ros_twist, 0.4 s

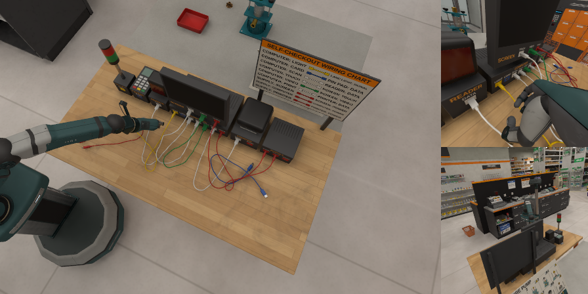R 433 624 929, -28 36 -89, 92 35 -15, 12, tips 17 28 106, 18 66 108, 7 43 74. Base. Camera 956 263 2088, -15 31 -94, 90 43 0

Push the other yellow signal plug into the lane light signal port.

twist: {linear: {x: -0.067, y: -0.038, z: -0.024}, angular: {x: -0.20, y: -0.34, z: 0.60}}
gripper: {position: 0.013}
thumb: {thumb_x: 0.000, thumb_y: 0.000, thumb_z: 0.000}
index: {index_x: 0.000, index_y: 0.000, index_z: 0.000}
middle: {middle_x: 0.000, middle_y: 0.000, middle_z: 0.000}
cmd_vel: {linear: {x: 0.000, y: 0.000}, angular: {z: 0.000}}
